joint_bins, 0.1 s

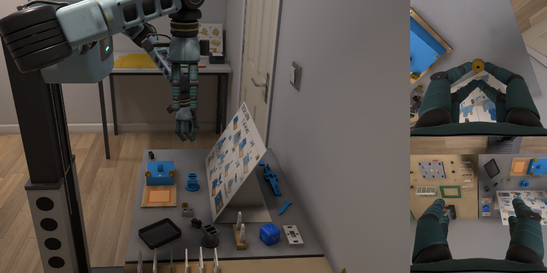R joints 1 97 18 128 -73 101 130, 343 -336 1292, 0 0 -100, 0 100 0, 112, tips 19 -66 131, 19 66 131, -19 66 131, -19 -66 131. L joints 40 60 -85 108 -131 53 111, 369 226 915, 13 -12 -98, 61 80 -2, 15, tips 19 14 130, 19 -16 131, -19 -7 131, -19 3 131. Torso joints 919. Base. Camera 330 -1145 1572, 7 90 -43, 100 -7 2

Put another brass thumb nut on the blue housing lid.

128 128 128 128 128 128 128 255 128 128 128 128 128 128 128 128 128 128 128 128 124 118 125 127 119 132 133 1 128 129 129 128 126 129 128 126 129 128 130 130 128 128 128 128
